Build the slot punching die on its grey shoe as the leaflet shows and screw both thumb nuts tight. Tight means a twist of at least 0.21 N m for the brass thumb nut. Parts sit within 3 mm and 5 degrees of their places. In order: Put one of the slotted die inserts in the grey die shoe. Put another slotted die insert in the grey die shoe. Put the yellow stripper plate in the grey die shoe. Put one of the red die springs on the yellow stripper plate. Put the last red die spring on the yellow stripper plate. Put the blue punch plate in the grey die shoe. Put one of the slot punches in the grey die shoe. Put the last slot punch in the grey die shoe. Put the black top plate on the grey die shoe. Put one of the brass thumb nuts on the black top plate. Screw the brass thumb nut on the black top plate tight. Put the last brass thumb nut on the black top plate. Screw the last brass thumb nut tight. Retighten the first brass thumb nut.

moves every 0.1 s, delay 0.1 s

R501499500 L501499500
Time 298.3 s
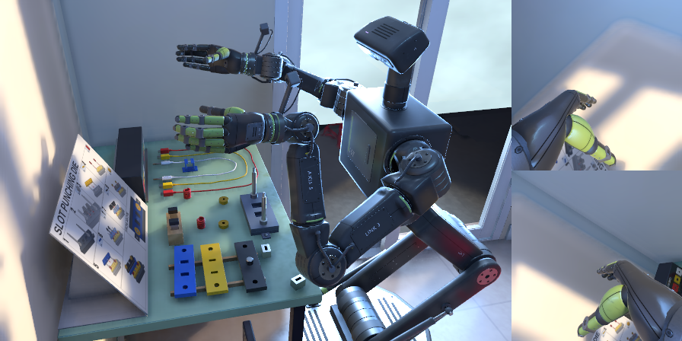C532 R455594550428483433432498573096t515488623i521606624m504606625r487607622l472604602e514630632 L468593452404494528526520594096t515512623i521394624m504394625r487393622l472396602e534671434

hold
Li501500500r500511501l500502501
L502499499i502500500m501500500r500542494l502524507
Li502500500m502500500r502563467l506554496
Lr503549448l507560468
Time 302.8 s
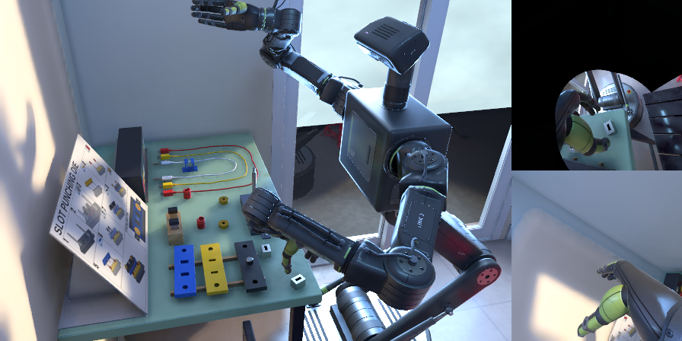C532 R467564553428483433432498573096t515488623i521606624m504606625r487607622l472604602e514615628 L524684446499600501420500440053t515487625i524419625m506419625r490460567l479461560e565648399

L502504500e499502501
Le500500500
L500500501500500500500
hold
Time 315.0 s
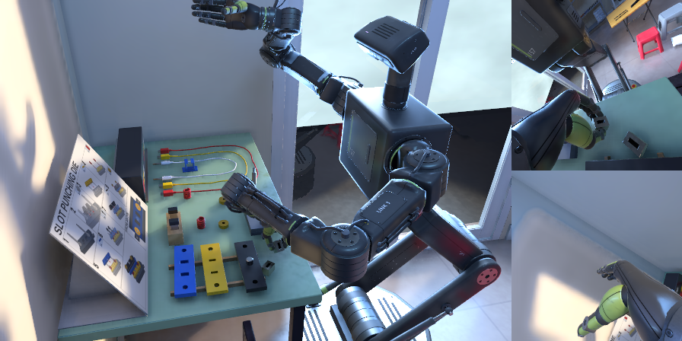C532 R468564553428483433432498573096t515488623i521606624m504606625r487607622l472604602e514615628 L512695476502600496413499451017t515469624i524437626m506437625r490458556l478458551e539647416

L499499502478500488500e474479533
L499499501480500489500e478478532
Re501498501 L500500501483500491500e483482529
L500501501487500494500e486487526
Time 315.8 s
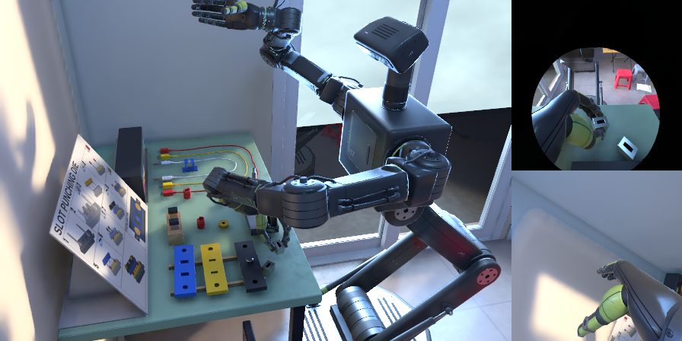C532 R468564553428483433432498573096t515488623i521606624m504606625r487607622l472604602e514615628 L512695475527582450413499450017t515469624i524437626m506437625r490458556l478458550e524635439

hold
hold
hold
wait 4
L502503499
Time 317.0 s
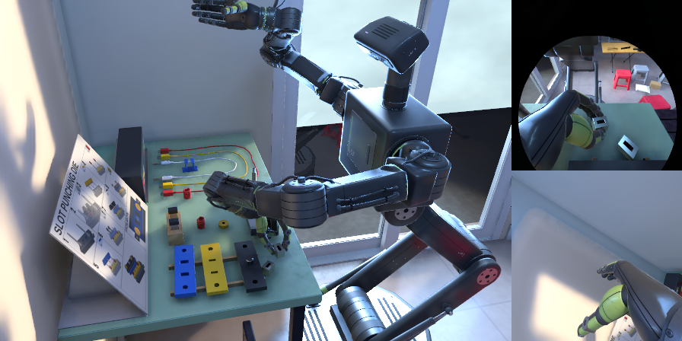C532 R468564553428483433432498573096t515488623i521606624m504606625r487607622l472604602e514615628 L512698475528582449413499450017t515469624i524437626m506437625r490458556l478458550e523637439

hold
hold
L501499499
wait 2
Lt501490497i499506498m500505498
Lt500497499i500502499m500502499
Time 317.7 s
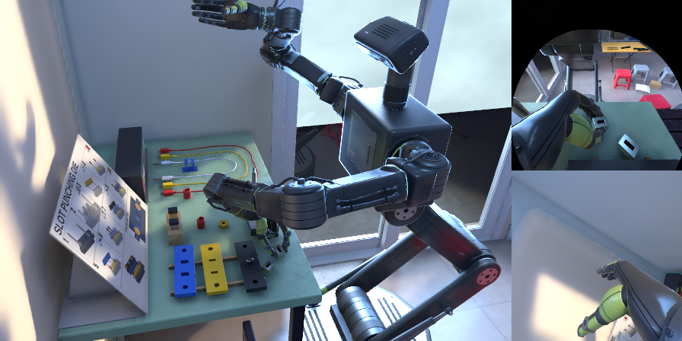C532 R468564553428483433432498573096t515488623i521606624m504606625r487607622l472604602e514614628 L512699475527582449413499451017t515469624i524437626m506437625r490458556l478458550e523637439

Lt500501500i500499500m500499500
Lt500503500i500496500m500497500
Lt500504500i500495500m500495500
Lt501511500i500489500m500488500r500500503l500501503
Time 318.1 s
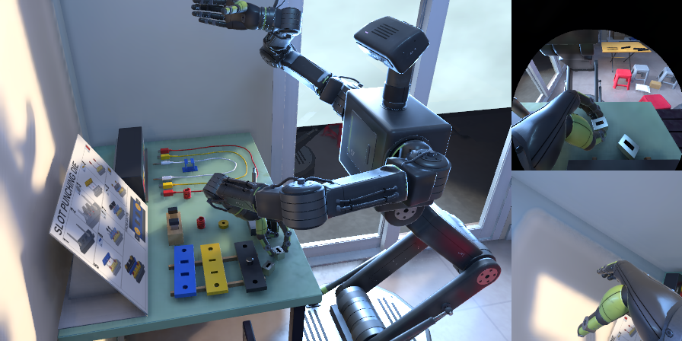C532 R468564553428483433432498573096t515488623i521606624m504606625r487607622l472604602e514614628 L512699475527582449413499450023t514472624i524435625m506435625r490458556l478458550e523637439

Lt501509500m500491500r500501504
Lr500502507l501502506
Lt500502500r500500504l501501503
Lr500500503
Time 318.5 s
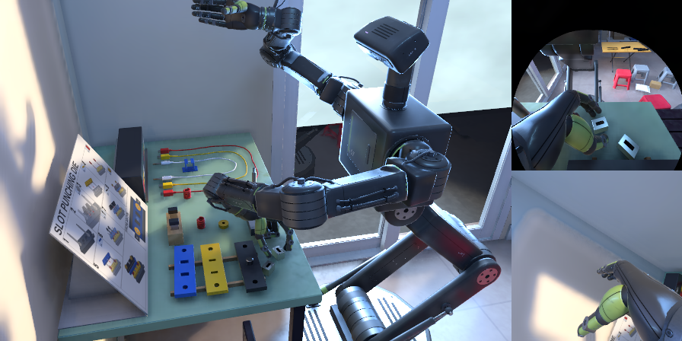C532 R468564553428483433432498573096t515488623i521606624m504606625r487607622l472604602e514615628 L512699475527582449413499450042t515481624i524425625m506425625r490459562l478460555e523637439

Lr500500502l500500502
Lr500500502
Lr500500502
Ll500500502
L501498499r500501501
L501486499501500500500r500501501e500490500
L501474499503500501500
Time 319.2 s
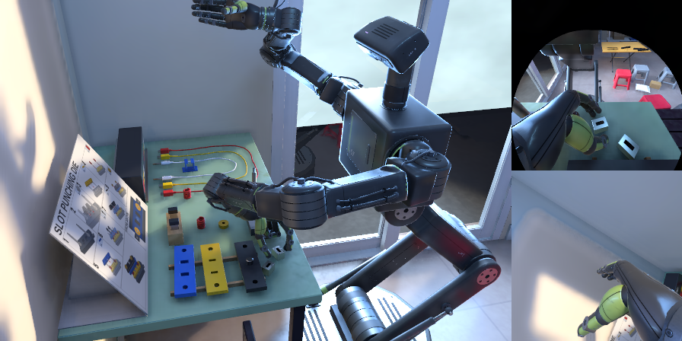C532 R468564553428483433432498573096t515488623i521606624m504606625r487607622l472604602e514615628 L512699475527582449413499451042t515482624i524425625m506425625r490459565l478461559e523637439

L502469498510500505500
L502472497516500509500
L503478496518500510500
L503484496517500509500e519493472
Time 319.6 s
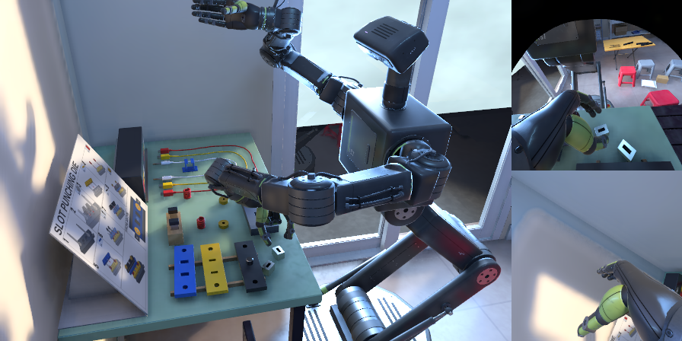C532 R468564553428483433432498573096t515488623i521606624m504606625r487607622l472604602e514614628 L512688475521590461413499451042t515482624i524425625m506425625r490460566l478461559e528630432

L502489497514499508500e516495478
L501493498511500506500e512499484
L501496499507500503500e507500491
hold
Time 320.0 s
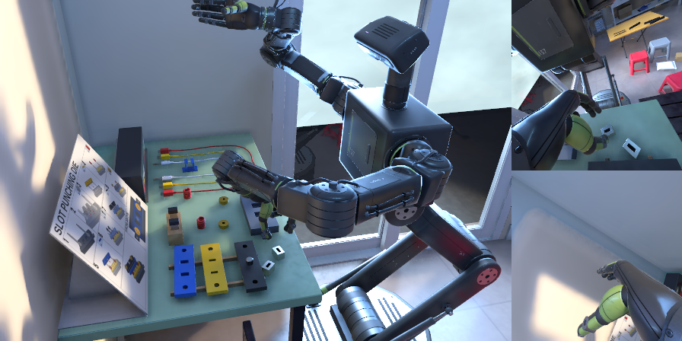C532 R468563553428483433432498573096t515488623i521606624m504606625r487607622l472604602e514614628 L512683474509598481413499450042t515482624i524425625m506425625r490460566l478461559e535628422

hold
L501499499500500500500
hold
hold
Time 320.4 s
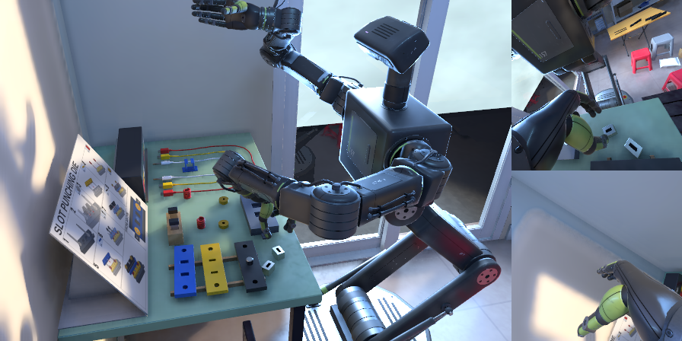C532 R468564553428483433432498573096t515488623i521606624m504606625r487607622l472604602e514614628 L512683475509598483413499450042t515482624i524425625m506425625r490460566l478461559e535628421

hold
L501499500500490503500t500506500i500494500m500494500
L502500500501480505500
L502500499501473506500
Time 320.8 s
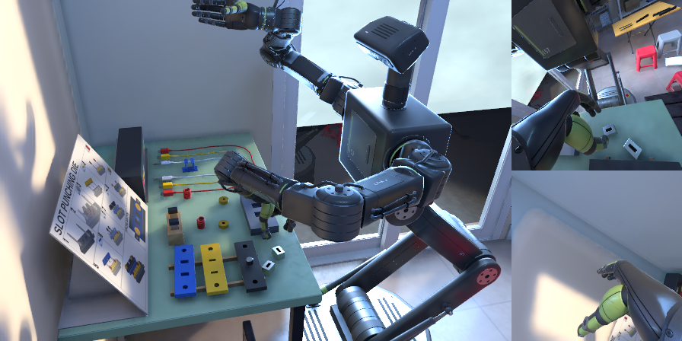C532 R467564553428483433432498573096t515488623i521606624m504606625r487607622l472604602e514614628 L512683475508598484419497442049t515485624i524421626m506422625r490460566l478461559e537628420

L502500498501469506500e525499476
L501500499502466506500
L501501499502466506500e531497476
L501501499502466505500
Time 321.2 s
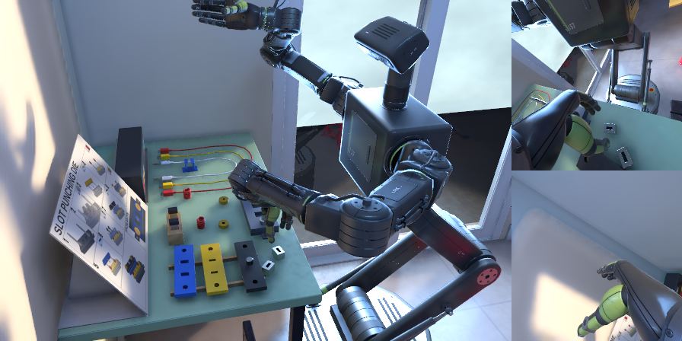C532 R468564553428483433432498573096t515488623i521606624m504606625r487607622l472604602e514615628 L512683475505599489455493411054t515488624i524419625m506419625r490460566l478461559e547628410

L501501500503466505500
L502503500503466505500
L502504499503466504500e530499485
L501505499503468503500
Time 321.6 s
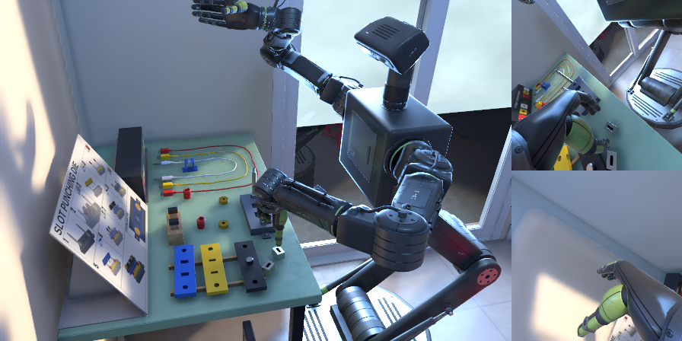C532 R468563553428483433432498573096t515488623i521606624m504606625r487607622l472604602e514615628 L512685474502600494504494400054t515488624i524419625m506419625r490460566l478461559e560628402

L501507500503472503500
L501511500502478502500
L501513500502484501500
L501509500501491501500
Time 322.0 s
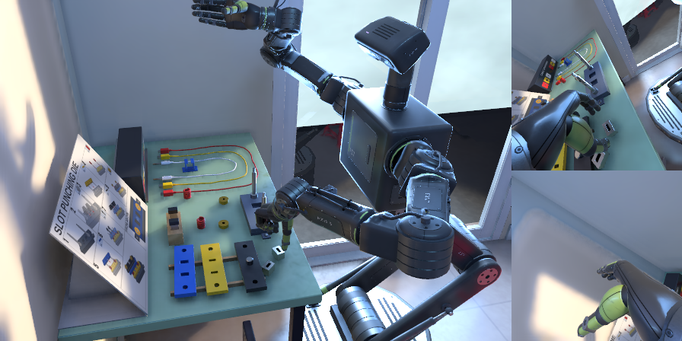C532 R468563553428483433432498573096t515488623i521606624m504606625r487607622l472604602e514615628 L512689474500600499542499409054t515488624i524419625m506419625r490460566l478461559e570628398

L501504501500496501500
L501501501500499500500
hold
hold
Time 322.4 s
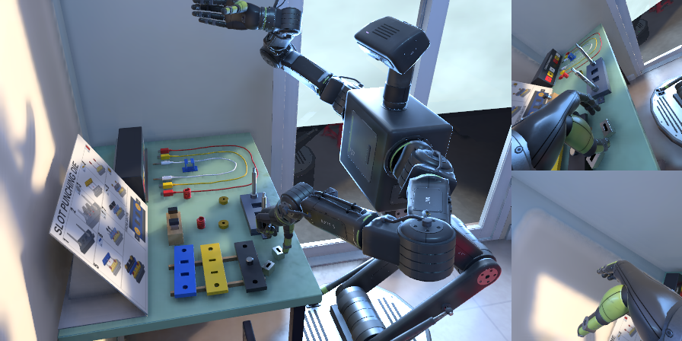C532 R468564553428483433432498573096t515488623i521606624m504606625r487607622l472604602e514615628 L512691474499600499547500412054t515488624i524419625m506419625r490460566l478461559e571629397

hold
L501505499500499500500t500494500i500505500m500505500
L502512498
L502514499501499500500t500494500i500505500m500505500
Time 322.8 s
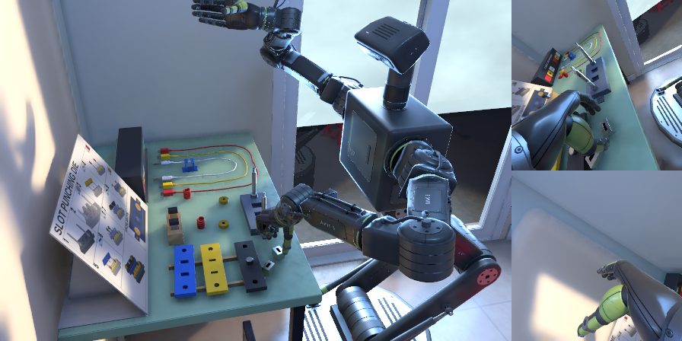C532 R468563553428483433432498573096t515488623i521606624m504606625r487607622l472604602e514615628 L512693474500600500548500412049t515485624i524421626m506422625r490460566l478461559e571629397

L501511500t500496500i500505500m500505500e499501500
L500508500t500496500i500505500m500505500
L500504500t500496500i500505500m500505500
L501503500t500496500i500505500m500505500
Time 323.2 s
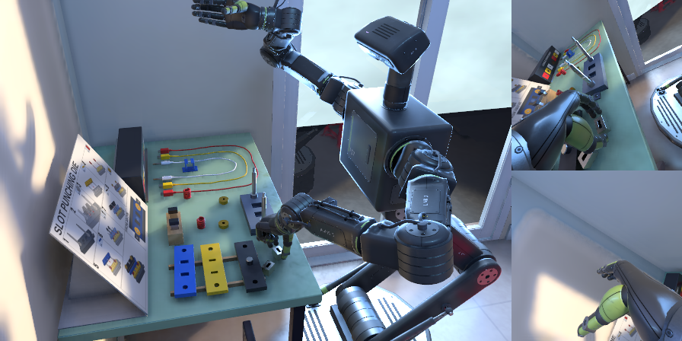C532 R468563553428483433432498573096t515488623i521606624m504606625r487607622l472604602e514614628 L512698474500600500548501412037t515480624i524428625m506428625r490460566l478461559e570631397

Lt500496500i500505500m500505500
Lt500496500i500505500m500505500
Lt500496500i500506500m500505500
Lt500499500i500501500m500501500
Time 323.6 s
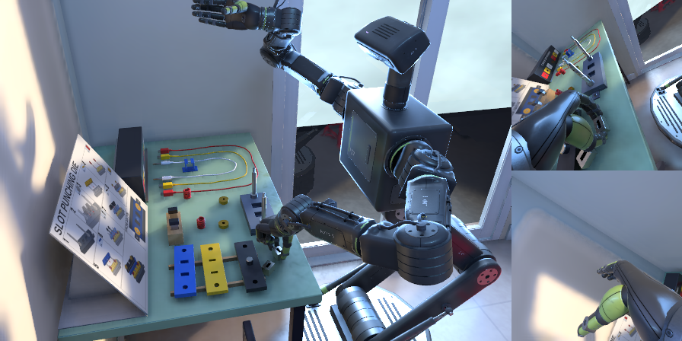C532 R468564553428483433432498573096t515488623i521606624m504606625r487607622l472604602e514615628 L512698474500600500548501412028t515476625i524433626m506433626r490460566l478461559e570631397

Lt500493499i499503499m500502499r500500499l501500499
Lt501487497i499505498m500505498r500500497l501500497
Lt501484496i499506498m500506497
Lt501486496r500500497l501500497
Lt501485496i499508498m499508497r500500497
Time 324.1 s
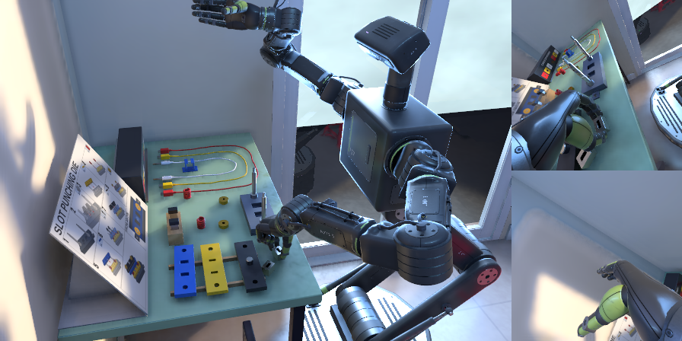C532 R468564553428483433432498573096t515488623i521606624m504606625r487607622l472604602e514615628 L512698474500600500548500412025t515474624i524434625m507434625r490460563l479460557e570631397

Li499509498r500500497l500500498
L501498501r500500497l500500498
hold
Lr500499497l500499498
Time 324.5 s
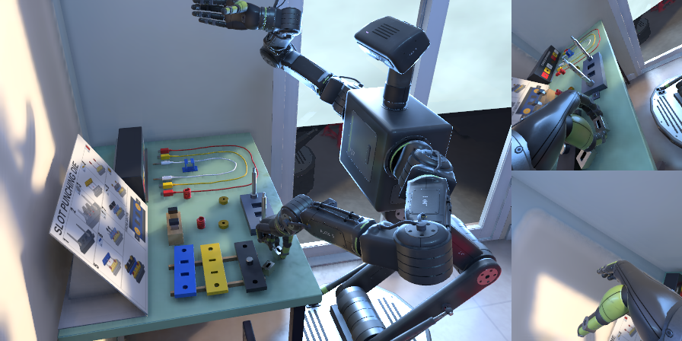C532 R468564553428483433432498573096t515488623i521606624m504606625r487607622l472604602e514615628 L512698474500600500548501412025t515474624i524434626m506434625r490460560l479460554e570631397

hold
hold
L500488500r500499499l500499499
L500476500
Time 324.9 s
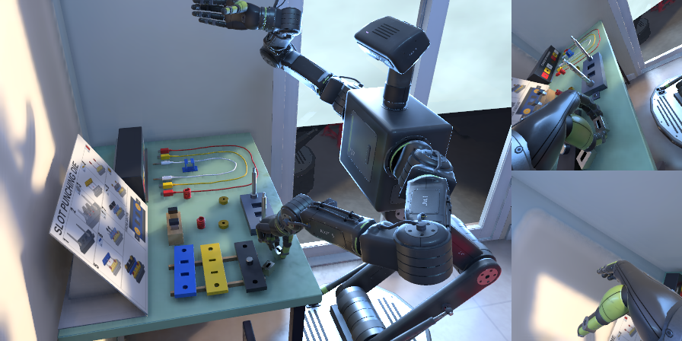C532 R468564553428483433432498573096t515488623i521606624m504606625r487607622l472604602e514615628 L512698474500600500548500412025t515474624i524434626m506434625r490459557l479459552e570631397

L501464501
L501457501r499499499l500499499
L500451504500497500500e504481502
L498450509500493501500e500476505
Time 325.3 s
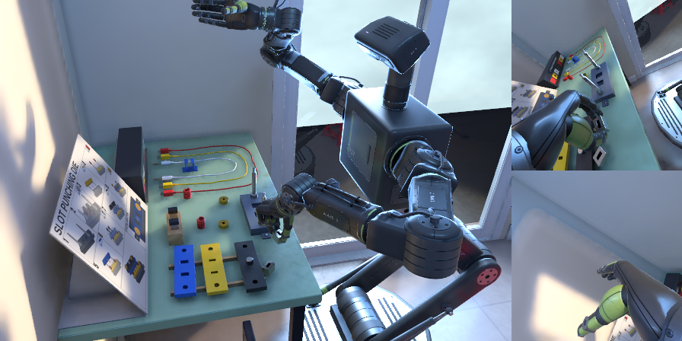C532 R468563553428483433432498573096t515488623i521606624m504606625r487607622l472604602e514615628 L512682474499600501549501413025t515474624i524434626m506434625r490458556l478458551e572627397

L496458519501486506500
L494470528502479511500
L495482531505477514500
L496491530508478515500e482499507
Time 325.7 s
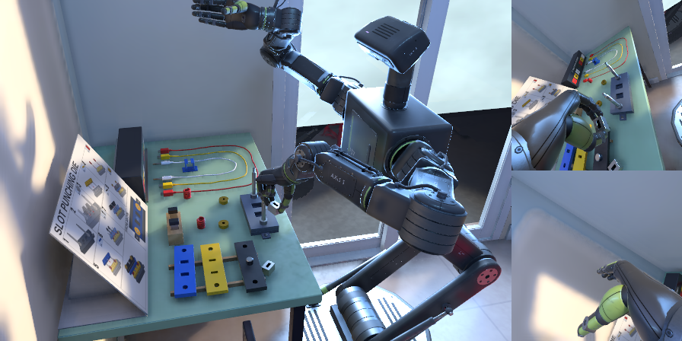C532 R468563553428483433432498573096t515488623i521606624m504606625r487607622l472604602e514614628 L509666483488599501567509427025t515474624i524434626m506434625r490458556l478458551e571617399

L494494531510477512500e466511511
L491494536513473508500e448506525
L488493540513470501500
L487492541509470493500
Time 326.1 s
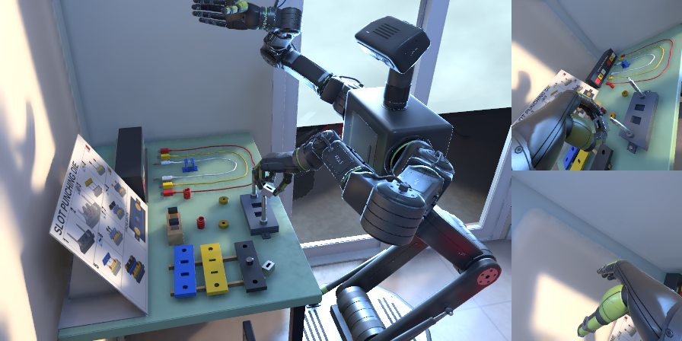C532 R468563552428483433432498573096t515488623i521606624m504606625r487607622l472604602e514614628 L505664498471596508586529458025t515474624i524434626m506434625r490458556l478458551e557617406

L486493540504471486500
L487494537499473481500
L490502534498475482500e470481565
L492515532498476488500e475492562
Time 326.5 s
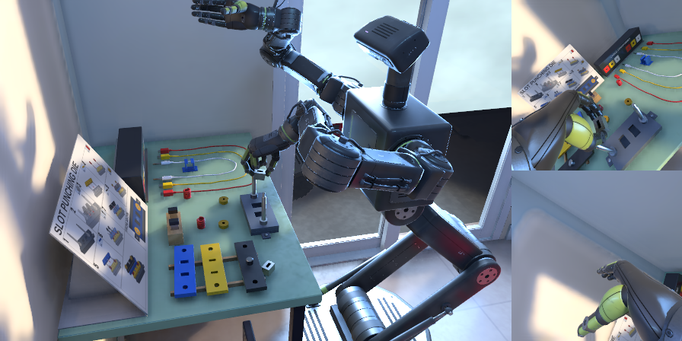C532 R467564553428483433432498573096t515488623i521606624m504606625r487607622l472604602e514614628 L499662514490599504600510499025t515474624i524434626m506434625r490458556l478458551e534608432

L494529524498482494500e479506549
L498540511500491499500e484518526
L500543501e488522510
L502539498e491521505
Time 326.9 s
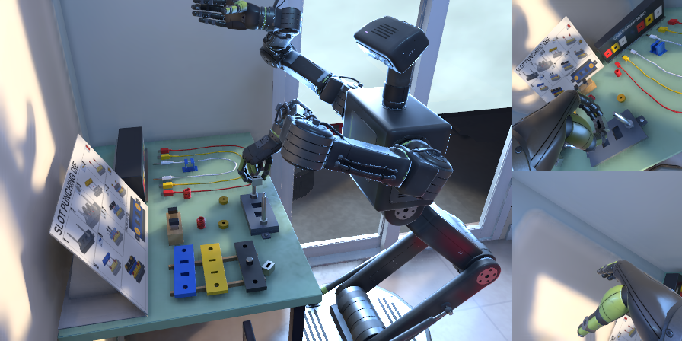C532 R468564553428483433432498573096t515488623i521606624m504606625r487607622l472604602e514614628 L497676523498600501598502521025t515474624i524434626m506434625r490458556l478458551e525610452

L502530499500501500500
L502522500
L501514500
L501507500
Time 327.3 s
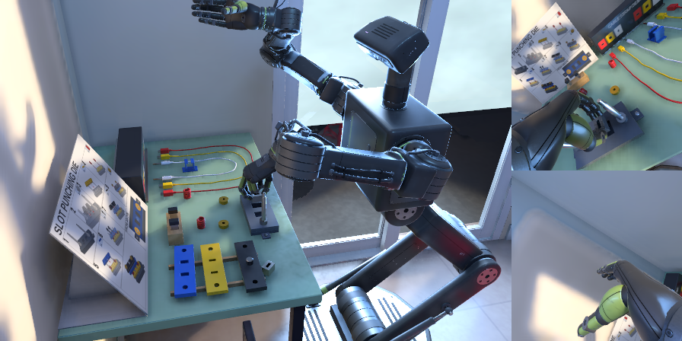C532 R468564553428483433432498573096t515488623i521606624m504606625r487607622l472604602e514614628 L497689523498600501598502520025t515474624i524434626m506434625r490458556l478458551e521617454

L501503499
hold
hold
hold
hold
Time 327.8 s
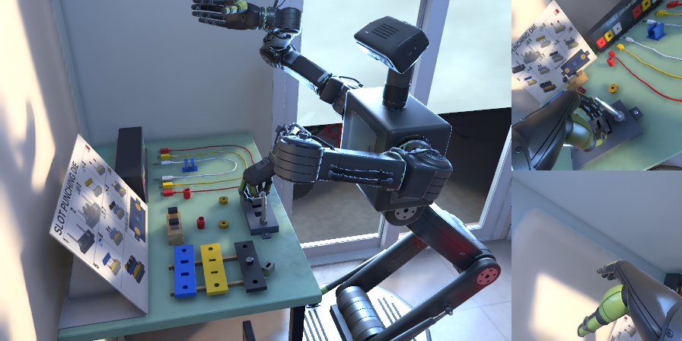C532 R468564553428483433432498573096t515488623i521606624m504606625r487607622l472604602e514614628 L497690523498600501598502520025t515474624i524434626m506434625r490458556l478458551e521619454

hold
hold
hold
L501499498
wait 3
L502501499501500500500
L503503499
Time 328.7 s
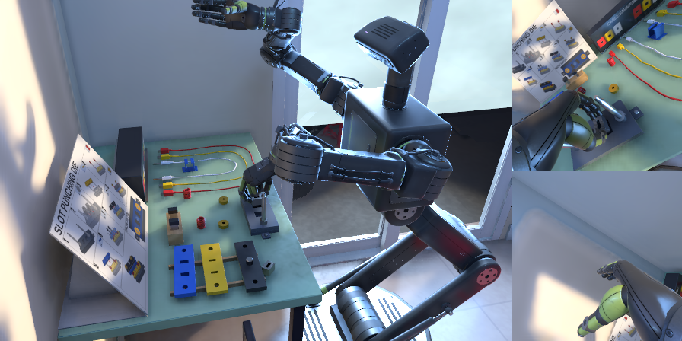C532 R468564553428483433432498573096t515488623i521606624m504606625r487607622l472604602e514614628 L497690522498600501598502520025t515474624i524434626m506434625r490458556l478458551e521619454

L502504499501499501500
L502504500
L501503500
L501503499
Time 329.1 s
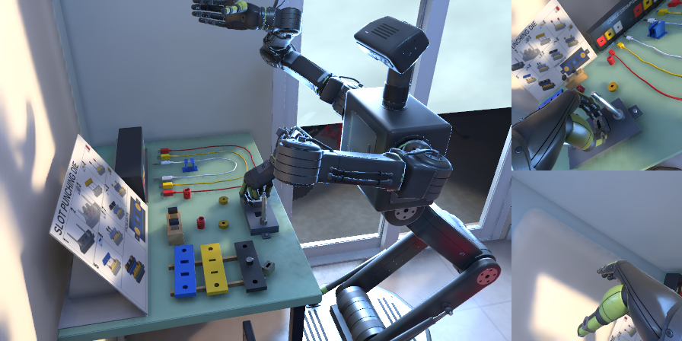C532 R468564553428483433432498573096t515488623i521606624m504606625r487607622l472604602e514614628 L498693522497600502598502521025t515474624i524434626m506434625r490458556l478458551e521621454

L501503499
L501503499
L501502499
Lt500485496m500507498r500499500
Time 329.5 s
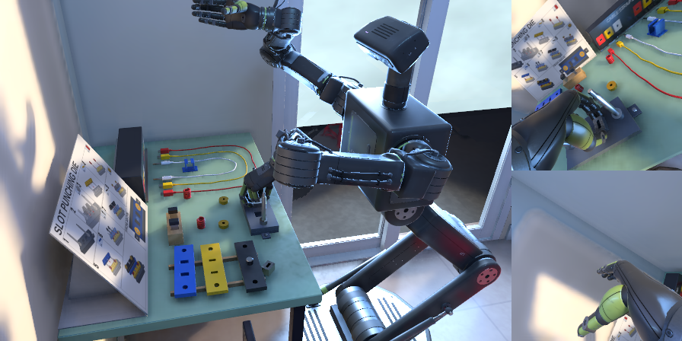C532 R468564553428483433432498573096t515488623i521606624m504606625r487607622l472604602e514614628 L498694522497600502598502521025t515474624i524434626m506434625r490458556l478458551e520622454

hold
hold
L501498499t500492499i500504499m500504499
L501497499t501500500i500501500m499500500r500501500
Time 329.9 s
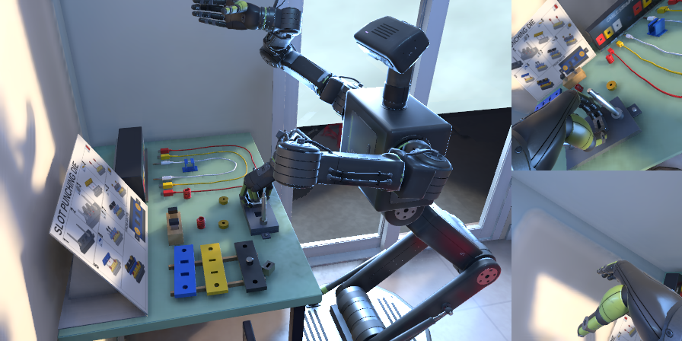C532 R468564553428483433432498573096t515488623i521606624m504606625r487607622l472604602e514614628 L498694522497600502598502521025t515474624i524434626m506434625r490457556l478458551e520622454

L501496499t500502500i500498500m500498500
L501492500t500504500i500495500m500496500
L501481500t500509500i500488500m500489500r500501502l500501501e503488498
L501469499i500489500m500490500r500503503l501502505e506480496
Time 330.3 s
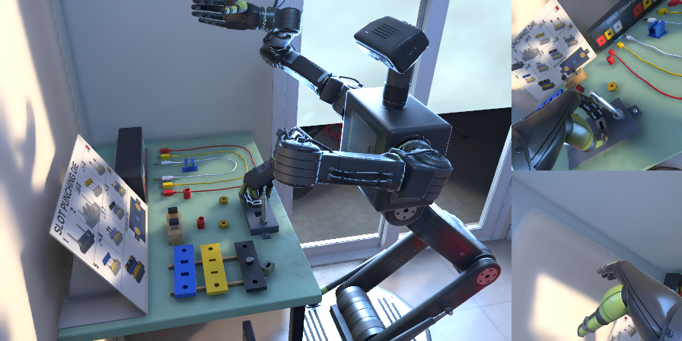C532 R468564553428483433432498573096t515488623i521606624m504606625r487607622l472604602e514614628 L498692522497600502598502521033t515478625i524430626m506431626r490458556l478458551e520621454

L501456499t500505500r500501506l500501503e510473494
L502447498500502500500i500498500l501502505e513471491
L503446492500507500500r500500503l500500503e516474480
L503451484500513502500r500500502l500500502e520480467
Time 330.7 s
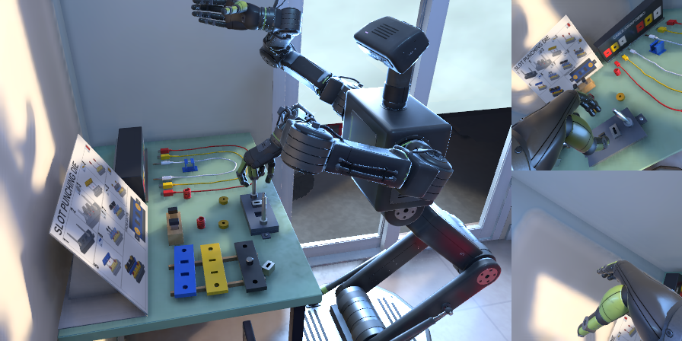C532 R468564553428483433432498573096t515488623i521606624m504606625r487607622l472604602e514615628 L498673522497600502598503519048t515485625i524421626m506422626r490460562l478460556e525611451

L504469475501521508500r500500502l500500502
L506490468502526514500r500500502
L508503465501529516500r500500502
L508509465498530516500
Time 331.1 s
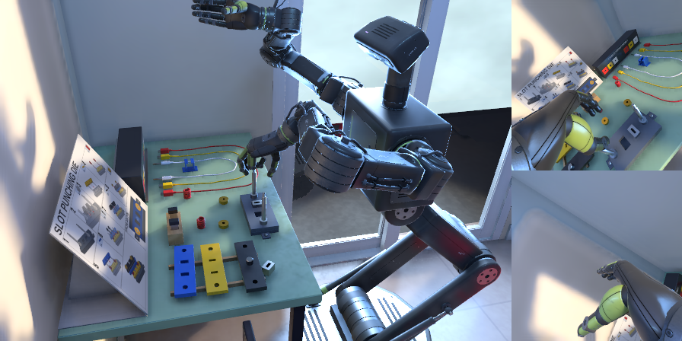C532 R468564553428483433432498573096t515488623i521606624m504606625r487607622l472604602e514614628 L499662511484599506598517486049t515485625i524421626m506422626r490460565l478460559e535608431

L508512465495530514500l501501501e547527443
L507513465492530511500
L506512466490529506500
L506511468489527503500e544501477
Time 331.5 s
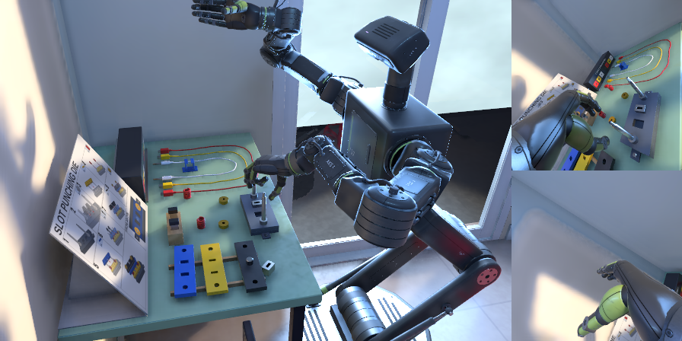C532 R468563553428483433432498573096t515488623i521606624m504606625r487607622l472604602e514614628 L502668496470595508577529444049t515485625i524421626m506422626r490460566l479461560e555619407

L504509471489526502500e536493485
L503508474490524501500
L503507475490522500500
L502507475491522496500e509511494
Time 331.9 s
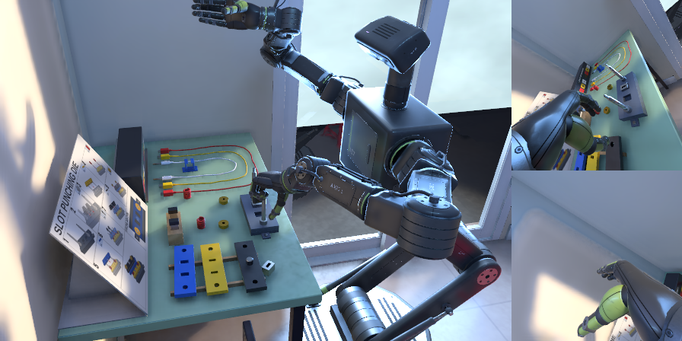C532 R468563553428483433432498573096t515488623i521606624m504606625r487607622l472604602e514614628 L504672483470595504551519416049t515485625i524421626m506422626r490460566l479461560e570619399

L502507475492522491500e499519496
L502508475493524488500
L502509473494526485500
L503511472495528484500
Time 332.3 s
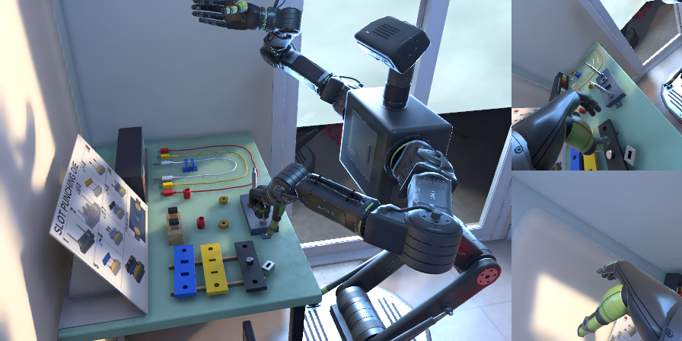C532 R468564553428483433432498573096t515488623i521606624m504606625r487607622l472604602e514614628 L505676472484599501522504402048t515485625i524421626m506422626r490460566l479461560e571625397

L503518473497527488500
L503526476499523494500
L503528485499514498500
L503524494499506499500e496506501
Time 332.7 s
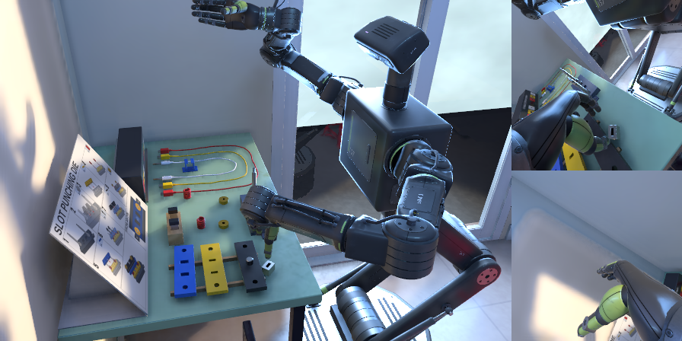C532 R467564553428483433432498573096t515488623i521606624m504606625r487607622l472604602e514614628 L506685461499600501487501401048t515485625i524421626m506422626r490460566l479461560e564630399

L501514499
L500506500
hold
L501500500
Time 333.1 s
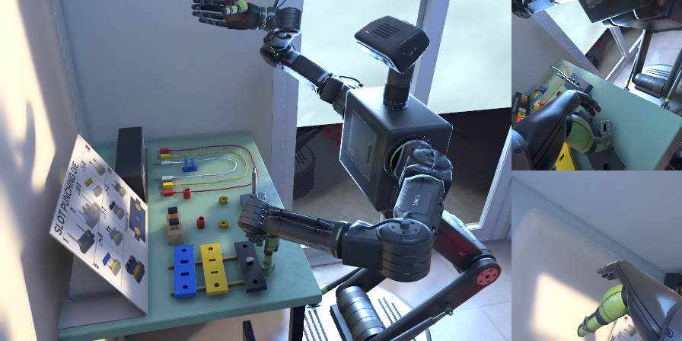C532 R468563553428483433432498573096t515488623i521606624m504606625r487607622l472604602e514614628 L507691460500600500484500401048t515485625i524421626m506422626r490460566l479461560e563632400

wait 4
L501499501
L501499502
hold
hold
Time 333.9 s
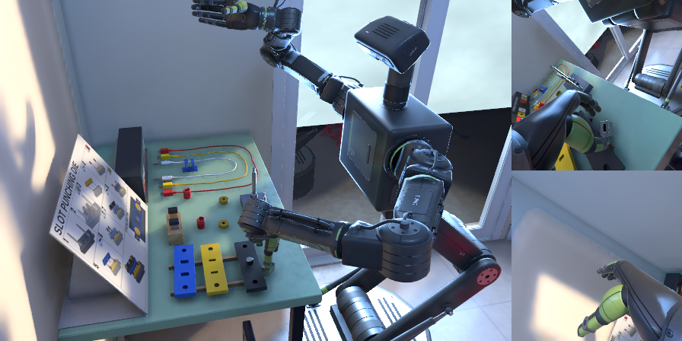C532 R468564553428483433432498573096t515488623i521606624m504606625r487607622l472604602e514614628 L507691460500600500484500401048t515485625i524421626m506422626r490460566l479461560e563632400

L501500500
L501505501
L500510502500501501500
L500512502
L500511501
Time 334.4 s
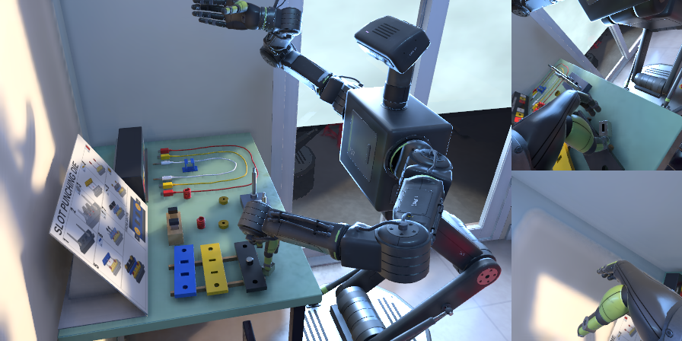C532 R468563553428483433432498573096t515488623i521606624m504606625r487607622l472604602e514614628 L507693461500600500483500401048t515485625i524421626m506422626r490460566l479461560e562633400

L500509500
L500507500
L500504502
L499501504
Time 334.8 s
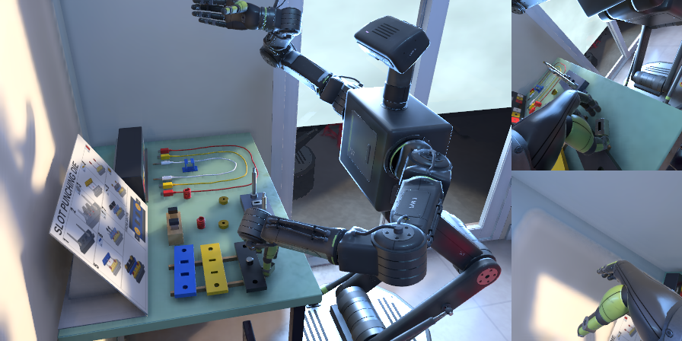C532 R468564553428483433432498573096t515488623i521606624m504606625r487607622l472604602e514614628 L506698461499600500483500401049t515485625i524421626m506422626r490460566l479461560e561635400

L500502505
L501502505
L504501505
L505499506
